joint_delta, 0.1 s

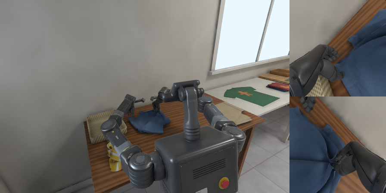R joints 108 21 -88 60 77 -68 29, 717 -115 43, -13 -3 -99, 97 21 -14, 0, tips 15 29 123, 21 44 123, 4 45 124, -12 47 122, -28 88 110. L joints 101 17 -75 58 60 -69 34, 746 96 46, -1 0 -100, -99 13 1, 52, tips 15 -13 124, 21 -80 126, 4 -80 126, -13 -80 122, -27 -83 109. Torso joints 130. Base. Camera -303 322 701, 86 -28 -41, -33 -94 -5

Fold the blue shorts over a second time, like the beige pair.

R500500500500500500500499t505537483i497481489m501490494r500501500l500500500 L501509501516473527516501t500500500i499499500m500500500r500500500l500500500 B500500500
